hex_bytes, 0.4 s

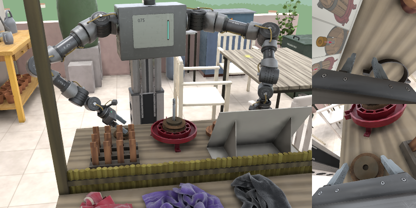R -180 753 1411, 72 68 11, 15 0 -99, 96. L 525 752 1367, 0 100 0, -34 0 94, 48. Base. Camera 802, -1 41 91, 100 2 0

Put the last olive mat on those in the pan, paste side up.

7438038A38187FE8051FD8008008008008008008FD800800800
